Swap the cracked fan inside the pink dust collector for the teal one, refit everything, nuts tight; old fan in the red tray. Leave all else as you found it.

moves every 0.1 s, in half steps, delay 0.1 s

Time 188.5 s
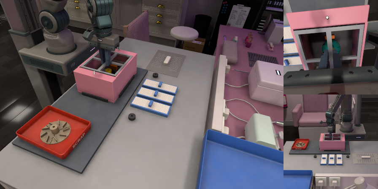C541 R473603414500600500406500535011e429497474

hold
R500502500
R500506500
R500520500
R500532500
R499534501
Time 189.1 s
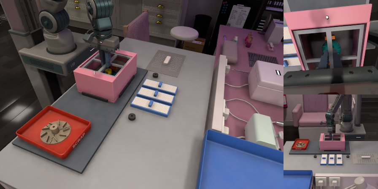C541 R473606414500600500406500535011e430498473

R499526501
R500518500
R500514500
R500508500
hold
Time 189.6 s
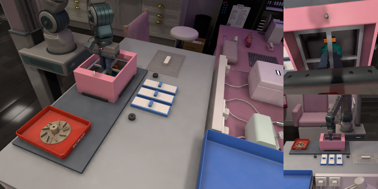C541 R473612414500600500406500535011e433499471

hold
R500502500500500500517
hold
hold
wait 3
R500476500
